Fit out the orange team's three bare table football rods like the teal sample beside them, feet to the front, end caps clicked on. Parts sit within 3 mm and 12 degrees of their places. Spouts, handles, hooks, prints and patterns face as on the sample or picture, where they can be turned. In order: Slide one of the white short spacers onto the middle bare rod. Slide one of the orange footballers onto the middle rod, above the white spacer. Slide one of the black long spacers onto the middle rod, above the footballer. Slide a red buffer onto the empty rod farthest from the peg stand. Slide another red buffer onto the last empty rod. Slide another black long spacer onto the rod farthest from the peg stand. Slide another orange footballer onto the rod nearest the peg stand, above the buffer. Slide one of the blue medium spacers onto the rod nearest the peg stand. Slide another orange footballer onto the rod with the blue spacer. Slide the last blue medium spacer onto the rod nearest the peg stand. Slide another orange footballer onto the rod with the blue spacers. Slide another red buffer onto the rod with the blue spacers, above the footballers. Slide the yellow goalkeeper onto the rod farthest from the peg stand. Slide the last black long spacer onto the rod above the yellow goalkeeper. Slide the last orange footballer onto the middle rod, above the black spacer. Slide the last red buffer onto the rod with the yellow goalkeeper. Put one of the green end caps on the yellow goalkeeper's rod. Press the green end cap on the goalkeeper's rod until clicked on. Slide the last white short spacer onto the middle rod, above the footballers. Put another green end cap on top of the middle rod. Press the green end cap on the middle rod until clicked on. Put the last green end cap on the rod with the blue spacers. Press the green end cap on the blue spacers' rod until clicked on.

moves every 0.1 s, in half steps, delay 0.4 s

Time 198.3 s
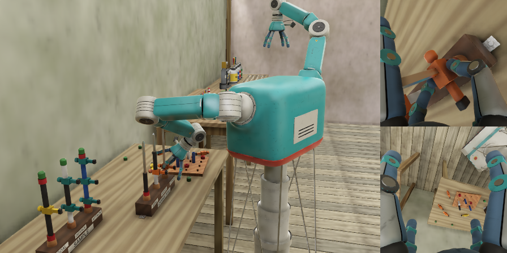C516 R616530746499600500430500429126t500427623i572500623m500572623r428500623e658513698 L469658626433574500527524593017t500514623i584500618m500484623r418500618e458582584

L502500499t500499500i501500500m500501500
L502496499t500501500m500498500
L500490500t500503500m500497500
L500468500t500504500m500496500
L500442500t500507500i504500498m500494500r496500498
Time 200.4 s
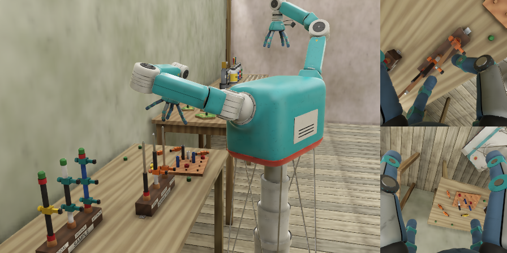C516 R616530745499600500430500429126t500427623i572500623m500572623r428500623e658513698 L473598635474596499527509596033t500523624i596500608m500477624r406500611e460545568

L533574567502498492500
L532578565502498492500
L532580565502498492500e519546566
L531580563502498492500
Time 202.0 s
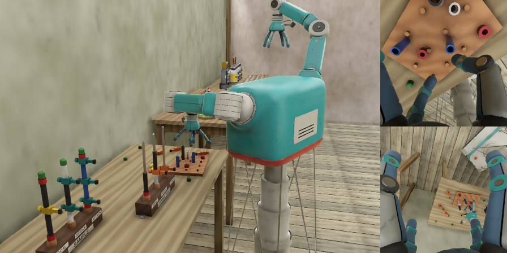C516 R616530746499600500430500429126t500427623i572500623m500572623r428500623e658513698 L501653692500600499523501597033t500523624i596500608m500477624r406500611e484583624

L500508500
L500524500
L502542499
L502552499
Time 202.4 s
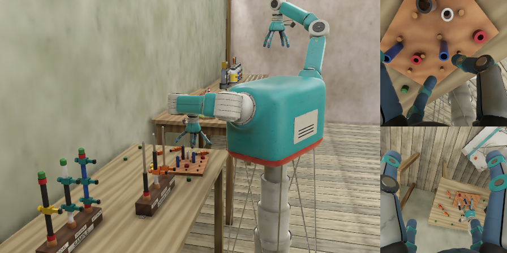C516 R616530745499600500430500429126t500427623i572500623m500572623r428500623e658513698 L501654693500600500523500597033t500523624i596500608m500477624r406500611e485584624

L502546499
L502530499
L500512500
hold
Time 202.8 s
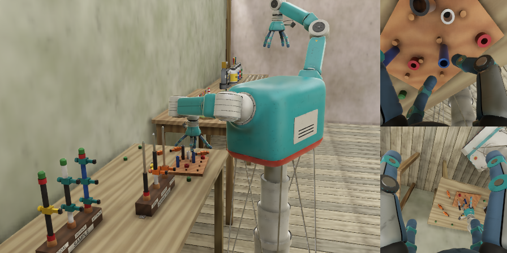C516 R616530746499600500430500429126t500427623i572500623m500572623r428500623e658513698 L501663694500600500523500597033t500523624i596500608m500477624r406500611e487589625

hold
hold
Lt500494499m500506499r497500498
hold
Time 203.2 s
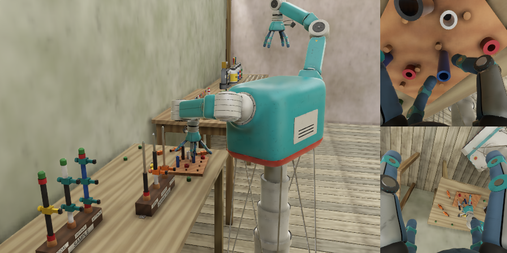C516 R616530746499600500430500429126t500427623i572500623m500572623r428500623e658513698 L501667694500600500523500597033t500523624i596500608m500477624r406500611e489591625

Lt500494500m500506500
Lt500496500m500505500
Lt500496500m500505500
Lt500495500m500506500
Lt500495500m500505500
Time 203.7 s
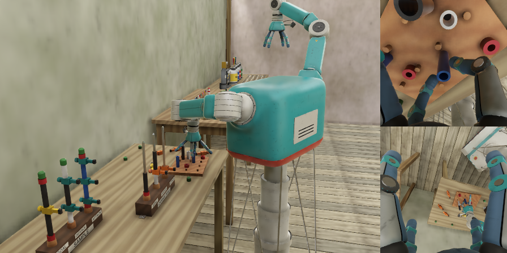C516 R616530746499600500430500429126t500427623i572500623m500572623r428500623e658513698 L501667694500600500523500597022t500518623i596500608m500482623r404500609e489591625

Lt500498499m500504498
Lt500495497i498500502m500509495r502500502
Lt500492495i495500504m500513492r505500504
L501484497t500491495m500513493
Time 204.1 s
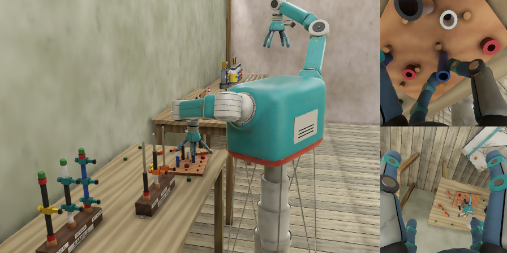C516 R616530746499600500430500429126t500427623i572500623m500572623r428500623e658513698 L501667694500600500523500597015t500514624i596500608m500486624r404500609e489591625

L501458497t500490495i495500504m500513493r505500504
L495432489i495500504r505500504
L488412474500496500500i495500504r505500504
L481406460500494500500i494500504r506500504
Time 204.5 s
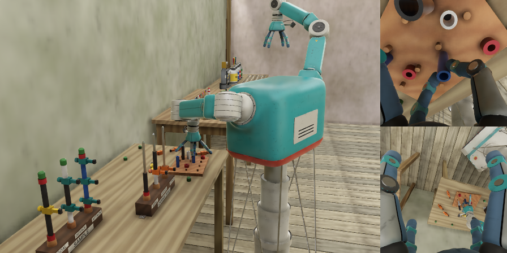C516 R616530746499600500430500429126t500427623i572500623m500572623r428500623e658513698 L501666693500600500523500597013t500513623i592500611m500487623r408500612e488591625

L476406451500494500500i494500504r506500504
L473412444499492498500i494500503r505500503
L473414439499490498500i494500503r504500503
L470418436498492501500i494500503r503500502
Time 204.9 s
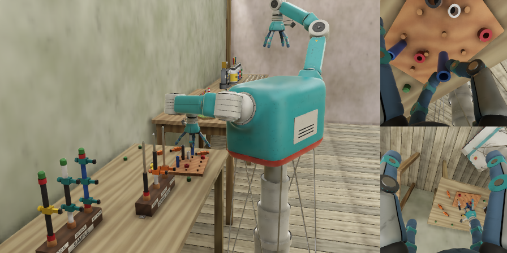C516 R616530746499600500430500429126t500427623i572500623m500572623r428500623e658513698 L499650689500600500520500598012t500513623i587500616m500487623r413500616e479580620

L470418439498492501500i495500503r501500501
L472418437499492498500i496500502r498500499
L472416437500490500500
L470418439500490500500
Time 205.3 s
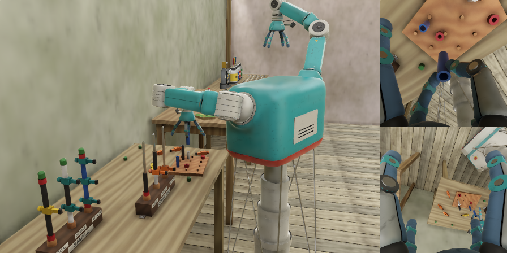C516 R616530746499600500430500429126t500427623i572500623m500572623r428500623e658513698 L492632676500600500515500599012t500513623i580500620m500487623r418500619e468569608

L470416439500492500500
L470418436499492498500
L470418436497492499500
L469422434498490501500
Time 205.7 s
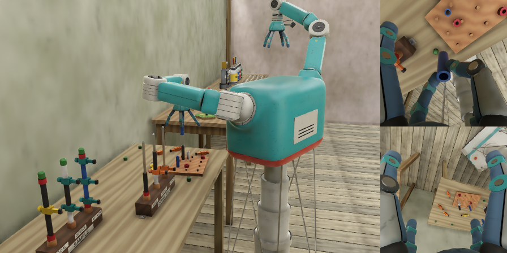C516 R616530746499600500430500429126t500427623i572500623m500572623r428500623e658513698 L486614663500600500508500600012t500513623i576500622m500487623r417500619e462559594

L466428429500490500500
L462442420500490500500
L459458414500492500500e499480410
L462474420500492500500
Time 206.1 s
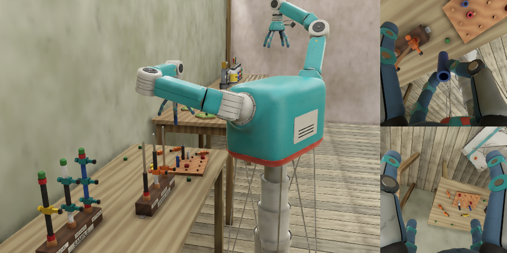C516 R616530746499600500430500429126t500427623i572500623m500572623r428500623e658513698 L479597649500600500501500600012t500513623i576500622m500487623r417500619e459551579

L469488434497494499500
L478496455497496499500
L488498477
hold
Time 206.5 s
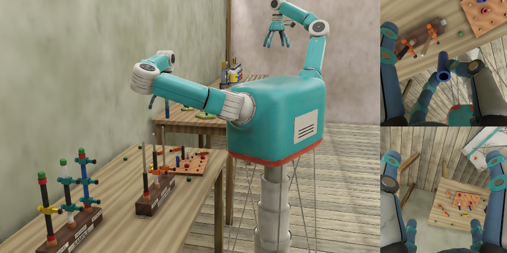C516 R616530745499600500430500429126t500427623i572500623m500572623r428500623e658513698 L471588632500600501495499600012t500513623i576500622m500487623r417500619e459546561

L501498497
L502498499
hold
hold
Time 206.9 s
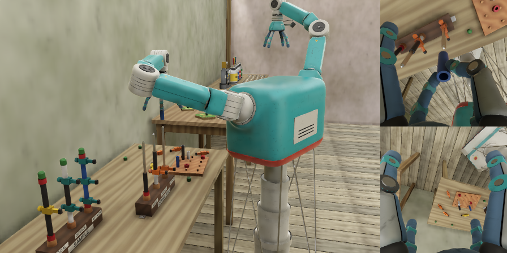C516 R616530746499600500430500429126t500427623i572500623m500572623r428500623e658513698 L468588626501600500493500600012t500513623i576500622m500487623r417500619e459547554

hold
L502520499504500502500m500511495r499500499
L502542499507498503500t500492496m500510496
L502546499t500493496m500509496
L502538499t500494497m500509496r497500498
L502534499i502500499m500509496
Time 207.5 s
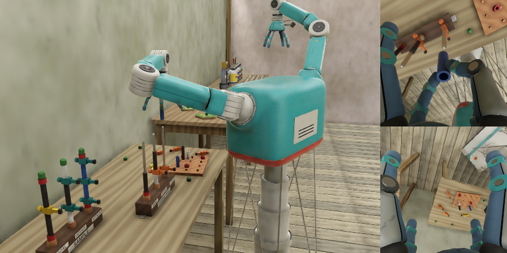C516 R616530746499600500430500429126t500427623i572500623m500572623r428500623e658513698 L468590626500600501493499600012t500513623i576500622m500487623r417500619e459547554

L502534499i503500499m500508496r495500497
L499534498t500495497i503500498r495500497
L502532499501502502500t500495498i503500498
L504530500504500517500i503500499r497500498
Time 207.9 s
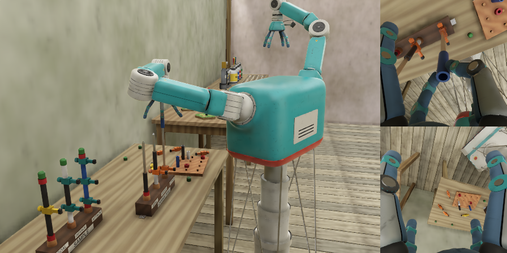C516 R616530746499600500430500429126t500427623i572500623m500572623r428500623e658513698 L468599626499600502492498600013t500513623i576500622m500486624r418500620e458551553

L506530498508498531500i503500499m500507497r498500498
L506528498509498537500
L505528497509496537500e500498507
L505528497508496538500i501500499r497500498
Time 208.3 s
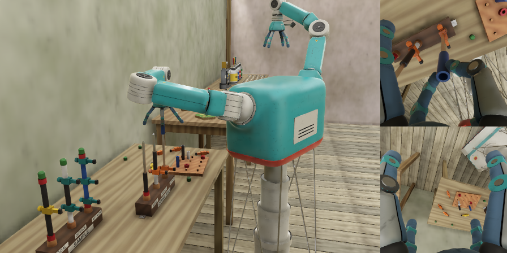C516 R616530746499600500430500429126t500427623i572500623m500572623r428500623e658513698 L468607626495600503492496600013t500513623i580500620m500487623r414500617e458554552

L506528498508496538500
L506530498509494537500
L503530498509494537500
L503530498509492537500
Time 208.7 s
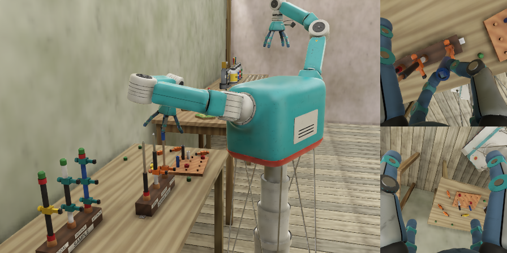C516 R616530746499600500430500429126t500427623i572500623m500572623r428500623e658514698 L468613626467594509492488599013t500514624i581500619m500487623r416500618e457554554

L504534500508492535500
L504550500505496523500
L503568501
L500578500m500505498
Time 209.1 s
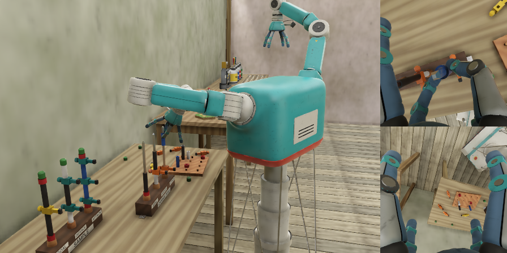C516 R616530745499600500430500429126t500427623i572500623m500572623r428500623e657514698 L468620625443581513492479598014t500514624i582500618m500487623r412500615e456559563

L500576500e501552516
L502560499e500536512
L502540499
L502520499
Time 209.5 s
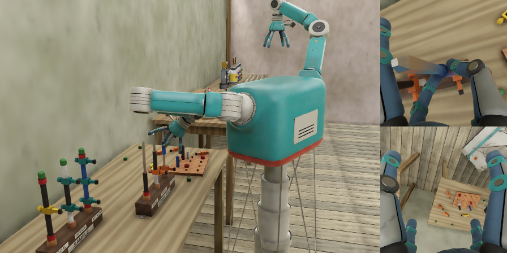C516 R616530745499600500430500429126t500427623i572500623m500572623r428500623e658514698 L468634626435575513493476597014t500514624i582500618m500487623r412500615e455571570

hold
hold
hold
Ri502500499r498500499
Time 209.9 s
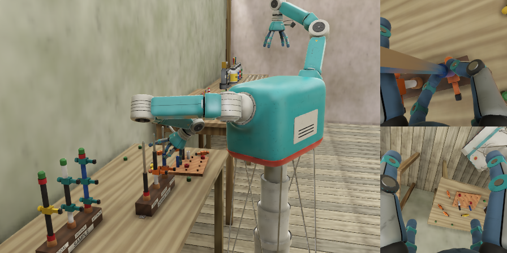C516 R616530746499600500430500429126t500427623i572500623m500572623r428500623e658513698 L468644626435575513493476597014t500514624i582500618m500487623r412500615e455577571

Ri508500496r492500496
Ri516500491r484500491
Ri516500491r484500491
Ri515500490r485500490
Ri511500492r489500492
hold
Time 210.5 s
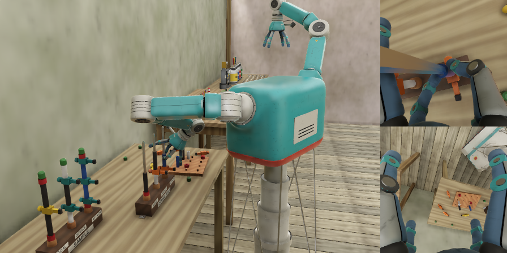C516 R616530746499600500430500429126t500427623i580500620m500572623r420500620e658513698 L468644626435575513493476597014t500514624i582500618m500487623r412500615e455577571

hold
hold
R509512499500510500500t500508500m500492500 Lt500497498m500503499
R519526500500520500500t500512500m500488500 L502500499t500501500m500501500
